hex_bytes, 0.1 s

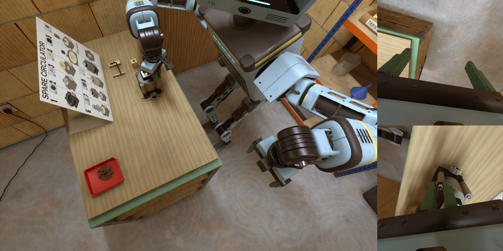R -119 692 547, 0 100 0, -45 0 -89, 14. L 247 606 136, 0 100 0, 46 0 -89, 110. Base. Camera 838, 2 91 41, 100 -3 0

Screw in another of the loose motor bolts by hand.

8057F47FB80B805526DFF800800800800800800000800800800
